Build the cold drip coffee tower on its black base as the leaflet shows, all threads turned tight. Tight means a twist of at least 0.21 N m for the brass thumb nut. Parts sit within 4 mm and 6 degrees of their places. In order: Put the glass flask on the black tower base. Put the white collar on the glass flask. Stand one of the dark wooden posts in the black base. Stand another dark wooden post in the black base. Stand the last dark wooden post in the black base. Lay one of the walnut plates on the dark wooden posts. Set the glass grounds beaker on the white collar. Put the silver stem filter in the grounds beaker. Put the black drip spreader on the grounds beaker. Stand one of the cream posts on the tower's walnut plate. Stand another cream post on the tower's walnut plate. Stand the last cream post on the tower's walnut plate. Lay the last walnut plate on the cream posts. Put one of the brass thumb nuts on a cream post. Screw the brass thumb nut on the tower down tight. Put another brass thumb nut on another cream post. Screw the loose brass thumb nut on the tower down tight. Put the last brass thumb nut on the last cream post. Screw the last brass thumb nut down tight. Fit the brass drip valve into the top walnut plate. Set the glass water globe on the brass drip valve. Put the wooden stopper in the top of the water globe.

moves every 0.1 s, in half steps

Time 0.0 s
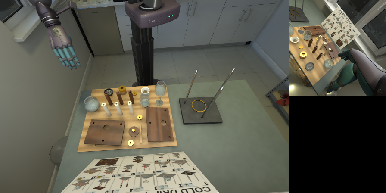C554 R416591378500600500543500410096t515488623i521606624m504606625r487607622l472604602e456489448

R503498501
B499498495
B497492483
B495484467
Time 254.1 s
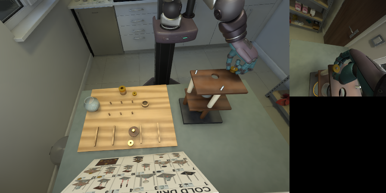C554 R587595351499600501578502437020t514529624i524564625m506564625r490540565l478539558e520513434

R500494503497616500500t503517495i499492498m499493497l501501497
R501492501497608500500i499492498r500500497l501501497
R500494500496604499500m500493497r500500497
R500494500496602499500r500500497l500500498
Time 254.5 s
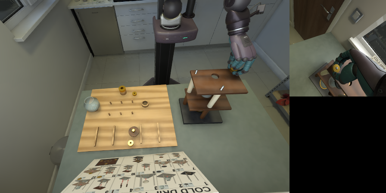C554 R587595351499600502536502407019t514530624i524564625m506563625r490540561l479540555e540503446

R501494499497604500500r500500497l500500498
R501494501497608500500
R503496500497616503500r500501497l500501498
R503496500497624503500
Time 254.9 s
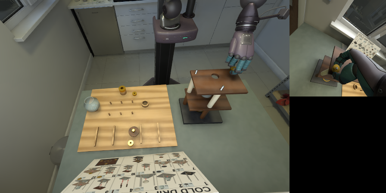C554 R587595351501600501479502402019t513529624i524564625m506563625r491541558l479540553e555503450

R503496500497630503500e588538455
R501496501497634503500t505516495r499501499l500501499
R501496501499636504500
R500498500500636503500
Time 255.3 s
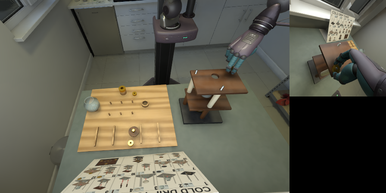C554 R587595351501600500415501448019t513529624i524563625m506563625r490542556l478542551e568510442

R500498500500632503500t505517495r500502499
R500498500501624501500
R499496499501608501500
R499498499501586501500
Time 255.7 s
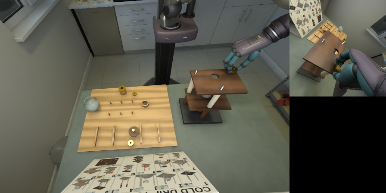C554 R588595351500600500401500511019t513529624i524564625m506563625r490543556l478542551e578522430

R499496499501562501500
hold
hold
R497498500500506500500t507516496i498492498
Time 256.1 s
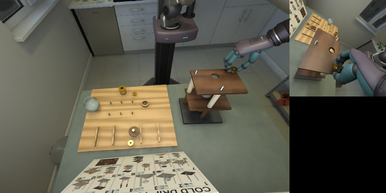C554 R588595351500600500405500531019t513530624i524564625m506564625r490543556l478542551e580528425

hold
hold
R497496500500488500500t505513497i499493498m500494498
R497496500500472500500t501505499i500497499m500498499
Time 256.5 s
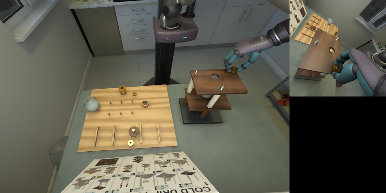C554 R588595351500600500404500529019t514530624i523565625m506564625r490543556l478542551e580528425

R499494501500446500500t500499500i500501500m500501500
R499492501500422500500t500497500i500503500m500503500
R499492501500400500500t500496500i500505500m500505500
R500492506500384500500
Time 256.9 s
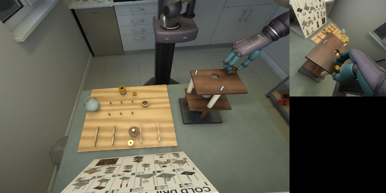C554 R588594350501600500401500489028t514526624i523569625m506568625r490543556l478542551e578520432

R500494506500376500500t500498500e434424576
R500496506499370501500t501498500m500501500r500499502l500500503
R499498504499370501500r500498506l500499504
R499498504499370501500m500501500r500498504l501498506
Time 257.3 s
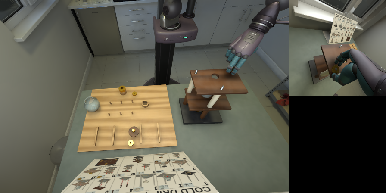C554 R588594350500600500431500427031t514524624i523570625m506570625r490542560l478541554e567509444

R500496503500370500500r500498506l500499503
R499496501500372500500r500499505
R497494500499380499500l500500502
R496494501497388500500r500500502
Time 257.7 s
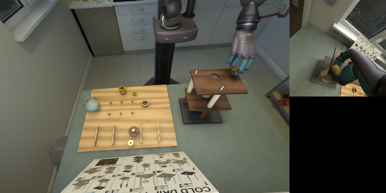C554 R588594351500600502493502400032t515523624i523570625m506570625r490540565l478540558e554503450

R497494500497396500500
R496496501499400499500
R497496500499400499500l501499501
R494498500500394497500e372536435
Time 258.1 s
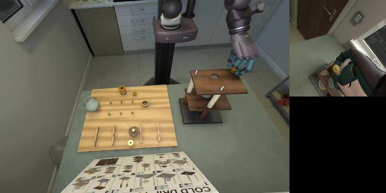C554 R588594351498600501547502412032t515523624i523570625m506570625r490540566l479539559e540503447

R497496500499384496500
R494496500500376494500
R494492500500372494500
R496494501501374496500
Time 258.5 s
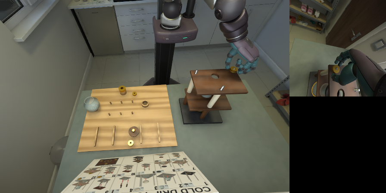C554 R588594351498600499591502459032t515523624i523570625m506570625r490540566l479539559e520513433

R496498501501382496500
R497502500501400496500
R497506500503422497500
R499504501501450499500
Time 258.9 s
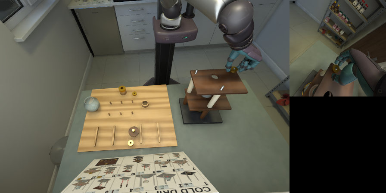C554 R587594350500600499599500511032t515523624i523570625m506570625r490540566l479539559e514527419

hold
R499500504
hold
hold
hold
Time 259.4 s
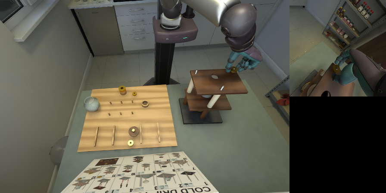C554 R587595351500600500598500519032t515523624i523570625m506570625r490540566l479539559e514529416

R499498501500506500500t500505500i500495500m500496500
R499498501500514500500
R497498503500534500500i500495500m500496500
R497498503500556500500t500504500i500494500m500496500
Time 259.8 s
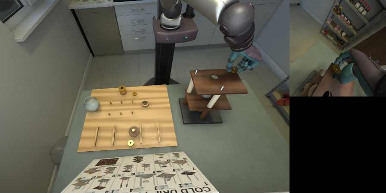C554 R587595351500600500600500509023t514528624i524566626m506566625r490540566l479539559e514528417

R497498503500584500500t500499500i500499500m500496500
R499496501500608500500t501499500m500495500
R499496501499624499500t502506498i499495498m500498499
R499496501499630499500t502513497i499491498m500496498r500500497l500500498
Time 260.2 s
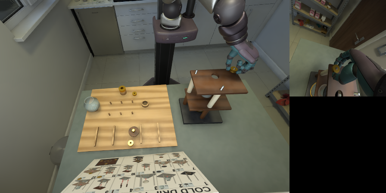C554 R587595351499600501589501453021t514528624i523564625m506564625r490540566l479539559e517516430

R499496501497626500500t502519495i499490497m500494496
R499494501497618500500m500493497r500500497l501500497
R500494500497610500500i499490497r500500497
R500494500497604500500t504517495r500500497l501501498
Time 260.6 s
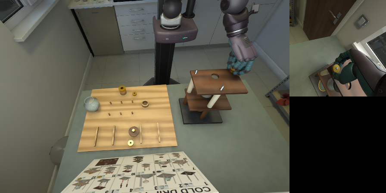C554 R587595351499600501543502410019t513529624i524563625m506563624r490540562l479539556e536504444

R501494501497602500500r500500497l500500498
R501494501497604500500
R501496501497610500500r500501497l500500498
R501496501496616501500e588516495
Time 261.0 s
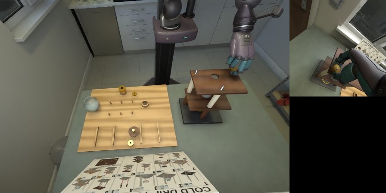C554 R587595351501600502487502401019t513529624i524563625m506563625r491540558l479540553e553503450

R501496501497624503500
R501498501497630503500t505517495r499501498l500501498
R501498501497636503500
R501498501500636503500
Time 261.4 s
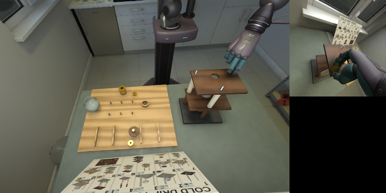C554 R587595351501600500426501433019t513529624i524563625m506563625r490541556l478541551e566507446

R501498501500636503500r500502499l500501499
R500498500500632503500
R500498500500624503500
R500498500501610501500
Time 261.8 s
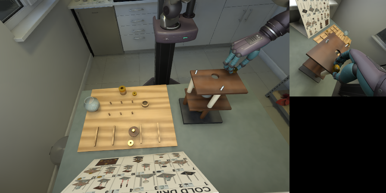C554 R588595351500600499401500489019t513529624i524563625m506563625r490543556l478542551e578519434

R500498500501588501500t507518495
R499498499501562501500
R499498499500536500500
R497498500
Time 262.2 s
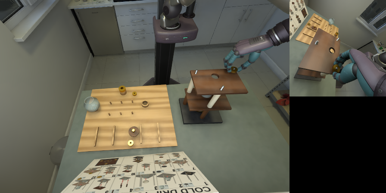C554 R588595351500600499405500530019t513529624i524563625m506563625r490543556l478542551e581528426

hold
hold
hold
R499496499501488501500t504510498i499495499m500496499
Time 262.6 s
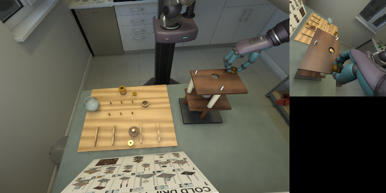C554 R588595351500600499405500532019t513529624i524563625m506563625r490543556l478542551e581528425

R499496499501472501500t500501500i500499500m500499500
R499494501500446500500t500498500i500502500m500502500
R499494501500422500500t500496500i500504500m500504500
R501492504500398500500t501495500i500507500m500506500r500499502l500499501
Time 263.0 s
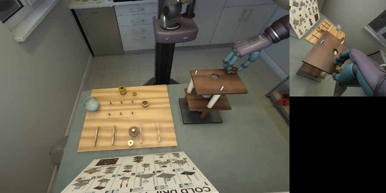C554 R587594350500600500400500503026t513525624i524567626m506567625r490543556l478542551e580523430

R500494506500382500500t502496500m500506500r500498504l500499503
R500494506500372500500t502498500i499503500m500503500r500497505l501498506e432420579
R500496506500366500500t501500500i499500500r500499506
R499496504499364501500m500499500l500500502
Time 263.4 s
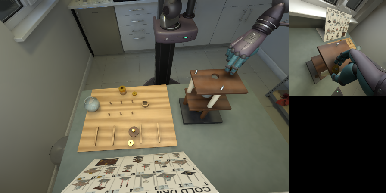C554 R588594350501600500421501439033t515523624i524571626m506571625r490540562l479539556e571511442

R499496504499364501500r500500504l500500502
R499496504499366501500r500500502
R499496501499370501500r500500502
R499496501499378499500l500500502
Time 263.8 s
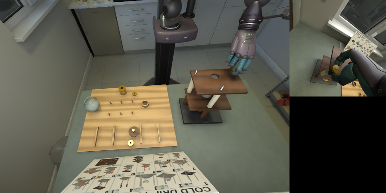C554 R588594351500600501473501404032t515523624i524570626m506570625r490540565l478539558e558504450

R497494500499388499500
R497494500499396499500l501500501
R494494500499400499500
R494496500499400499500
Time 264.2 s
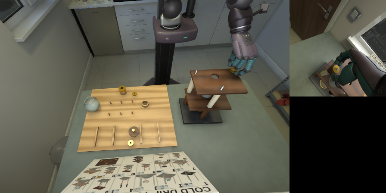C554 R588594351498600501538502407032t515523624i524570626m506570625r490541566l479539559e544503448

R494496500497394497500e375536435
R496496501499384496500
R496496501500374494500
R496494501501368496500
